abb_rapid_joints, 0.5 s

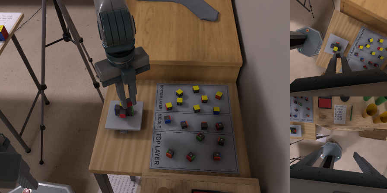R joints 100 36 -78 131 -72 98 -83, 422 -131 1196, 0 0 -100, 0 -100 0, 128. L joints 74 57 -86 124 -103 87 14, 486 283 977, 0 0 -100, 81 59 0, 17. Torso joints 814. Base. Camera 648 -197 1603, -14 62 -77, 98 17 -5
T_ROB_R: MoveAbsJ [100.3,36.0,-78.2,131.1,-71.9,97.8,-82.7], vmax, fine, tool0;
T_ROB_R: g_MoveTo 128.0;
T_ROB_L: MoveAbsJ [74.1,56.8,-85.7,124.3,-102.7,87.4,13.6], vmax, fine, tool0;
T_ROB_L: g_MoveTo 17.1;
Set_torso [814.0];
Set_base [0.0,0.0,0.0];

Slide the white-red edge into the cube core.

T_ROB_L: MoveAbsJ [74.5,54.1,-87.1,128.0,-103.2,87.9,-11.6], vmax, fine, tool0;
T_ROB_L: g_MoveTo 9.3;
Set_base [0.1,0.0,0.0];
